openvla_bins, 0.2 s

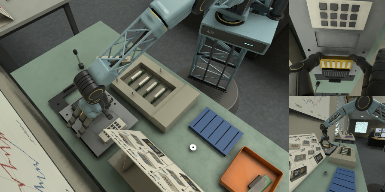R -216 80 944, -12 42 90, -72 59 -37, 86, tips 0 -56 176, 30 123 158, 0 53 178, -30 125 156. Base. Camera 899, -3 -55 -84

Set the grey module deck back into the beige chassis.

128 132 133 128 128 128 144 128 128 128 128 128 128 128 128 128 128 128 128 128 128 128
